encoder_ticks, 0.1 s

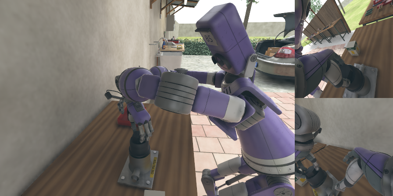R joints 114 19 -78 81 -73 45 -146, 536 153 1056, -44 61 -66, 82 58 0, 77, tips 15 1 124, 21 92 126, 4 93 125, -13 93 122. L joints -24 136 52 95 120 -115 -172, 431 301 1033, 0 0 -100, 85 -53 0, 42, tips 14 -18 124, 21 -75 125, 4 -76 126, -13 -70 122. Torso joints 389. Base. Camera 211 748 1428, 34 -84 -42, -93 -37 -1
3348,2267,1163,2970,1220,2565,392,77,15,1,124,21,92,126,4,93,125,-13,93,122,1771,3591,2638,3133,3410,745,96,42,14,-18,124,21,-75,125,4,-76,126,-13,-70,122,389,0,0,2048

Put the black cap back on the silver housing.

3348,2266,1162,2969,1220,2564,393,77,15,1,124,21,93,125,4,93,125,-13,93,122,1774,3585,2638,3143,3399,747,88,27,17,-39,119,20,-62,122,5,-69,124,-13,-70,122,389,0,0,2048
